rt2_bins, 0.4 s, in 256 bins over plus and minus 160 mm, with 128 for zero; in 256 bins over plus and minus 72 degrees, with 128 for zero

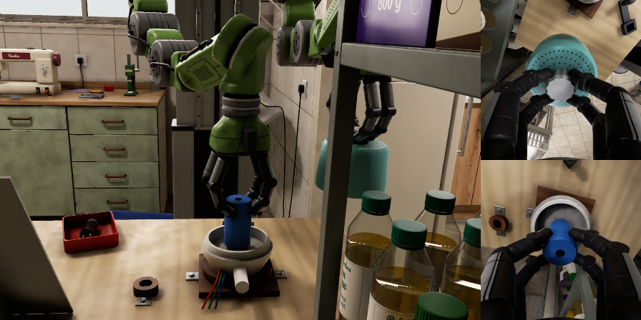R 607 -2 135, 0 0 -100, -23 97 0, 19, tips 20 -17 145, 18 18 145, -18 20 146, -18 -21 146. L 581 199 251, 0 0 -100, -90 -44 0, 18, tips 18 16 146, 18 -18 146, -18 -15 146, -18 13 145. Base. Camera 1284 -79 409, -95 11 -28, 11 99 2

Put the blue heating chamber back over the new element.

0 128 128 124 128 128 128 248 128 128 128 129 128 128 129 128 128 129 128 128 128 128 128 128 128 128 249 128 128 128 128 128 128 128 128 128 128 128 128 128 128 128
